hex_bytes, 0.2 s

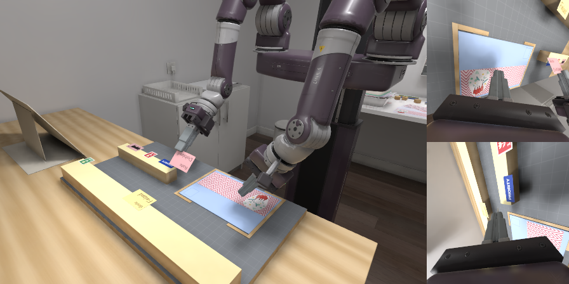R -87 317 646, -49 67 -56, 43 74 51, 0. L 85 366 515, -44 84 31, -64 -54 54, 0. Base. Camera 438, 1 42 91, 100 -2 0

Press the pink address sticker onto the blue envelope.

65890C708800800800FFF8017FC7FF800800800FFF800800800
